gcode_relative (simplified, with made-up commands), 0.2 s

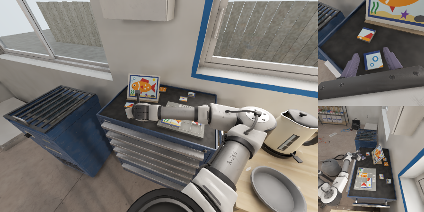R 726 213 1004, 66 43 -61, 55 -84 0, 61. Base. Camera 253 11 1468, 74 9 -66, 13 -99 0

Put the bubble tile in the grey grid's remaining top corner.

G91 G1 X-1.1 Y0.9 Z-14.1
